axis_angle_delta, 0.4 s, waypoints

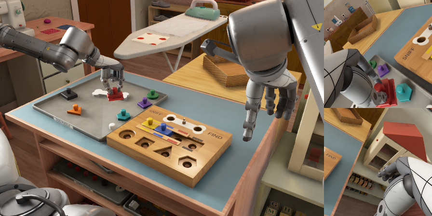R 529 -321 291, 0 0 -100, 100 0 0, 104, tips 9 -10 133, 25 112 135, 7 113 135, -11 113 131. L 595 278 124, 5 0 -100, -99 13 -5, 7, tips 16 -33 134, 17 -65 136, 7 -47 73, -11 -45 65. Camera 33 -536 611, 61 61 -50, 71 -70 1

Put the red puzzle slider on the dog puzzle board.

right position: 0.0 0.0 0.0; rotation: 0.43 -0.80 0.41 0.1
left position: 1.8 -14.6 0.1; rotation: -0.02 0.01 -1.00 20.5; gripper: 0.0; thumb: 0.0 -0.5 -0.1; index: 0.0 0.5 -0.1; middle: 0.0 0.0 0.0; ring: 0.0 0.0 0.0
